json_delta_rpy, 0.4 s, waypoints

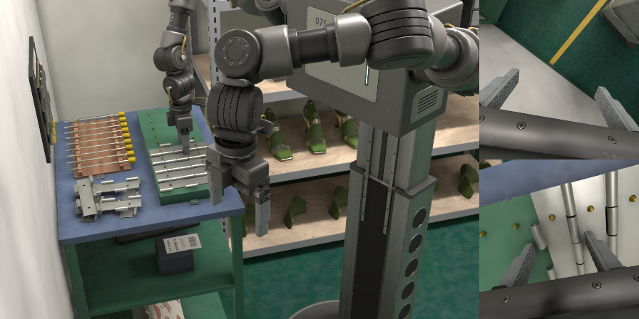R 185 -565 49, 0 0 -100, 45 90 0, 72. L 600 185 414, 0 0 -100, 0 100 0, 110. Base. Camera 1184 882 1105, -54 -64 -54, -75 66 -2

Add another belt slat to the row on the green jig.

{"right": {"position": {"x": 19.0, "y": -1.0, "z": 24.5}, "rotation": {"roll": 0.0, "pitch": -0.1, "yaw": 5.0}}, "left": {"position": {"x": -0.1, "y": 0.1, "z": 0.1}}}
